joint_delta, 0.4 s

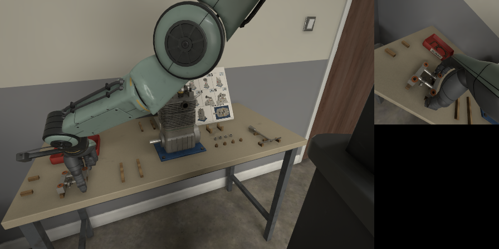R joints -83 31 34 -41 -50 79, 245 600 791, 0 0 -100, 89 45 0, 83, tips 20 4 149, 30 108 150, 8 106 150, -14 48 79. Torso joints 815. Base. Camera -214 221 1218, 89 7 -45, 8 -100 -1

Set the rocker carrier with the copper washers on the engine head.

R500500500500500500493t500504500i500497500m500499500r500500500 B500500500
